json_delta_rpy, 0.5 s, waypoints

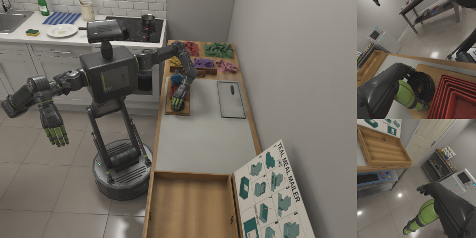R 433 -372 309, 0 0 -100, 100 0 0, 96, tips 15 -12 123, 21 106 124, 4 106 125, -13 107 122, -28 104 102. L 257 338 51, 3 0 -100, -32 95 -1, 85, tips 16 2 125, 21 -99 126, 4 -97 125, -13 -94 121, -28 -96 107. Base. Camera 1324 -383 1140, -60 41 -69, 53 85 5

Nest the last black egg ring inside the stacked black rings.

{"right": {"position": {"x": 0.2, "y": -0.1, "z": -0.1}}, "left": {"position": {"x": -0.3, "y": -0.4, "z": -1.4}, "rotation": {"roll": 0.1, "pitch": 0.2, "yaw": 0.0}, "grip": 0.93, "thumb": {"thumb_x": -0.2, "thumb_y": 3.2, "thumb_z": -0.1}, "index": {"index_x": -0.2, "index_y": -3.4, "index_z": -0.5}, "middle": {"middle_x": -0.1, "middle_y": -3.2, "middle_z": 0.2}, "ring": {"ring_x": 0.0, "ring_y": -3.5, "ring_z": 0.0}, "little": {"little_x": 0.0, "little_y": -3.0, "little_z": -1.5}}, "base": {"forward": 0.1, "left": -0.1, "turn_left": 0.0}}
